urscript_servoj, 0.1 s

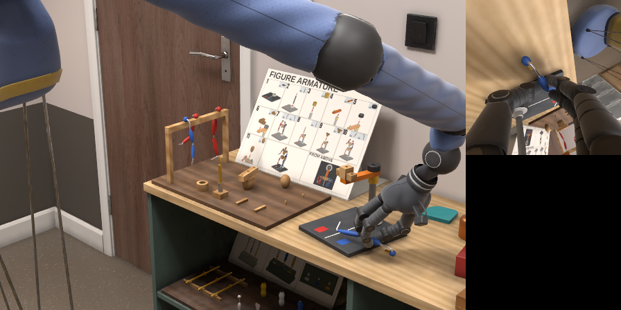R joints 40 63 -63 64 -68 21 -58, 641 -621 48, -1 53 -85, -77 54 34, 9, tips 0 -15 177, 15 12 179, -15 21 178. Torso joints 920. Base. Camera -769 -1289 825, 75 56 -35, 60 -80 -1
servoj([0.7023, 1.1036, -1.0937, 1.1152, -1.1939, 0.3714, -1.0113])
rq_move(240)
set_thumb([0.000, -0.015, 0.177])
set_index([0.015, 0.012, 0.179])
set_middle([-0.015, 0.021, 0.178])
set_torso([0.920])
set_base([0.000, 0.000, 0.0000])

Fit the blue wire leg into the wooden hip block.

servoj([0.7068, 1.1139, -1.0885, 1.1315, -1.2027, 0.3728, -1.0027])
rq_move(255)
set_thumb([0.000, -0.007, 0.175])
set_index([0.015, -0.001, 0.174])
set_base([0.000, 0.000, -0.0001])
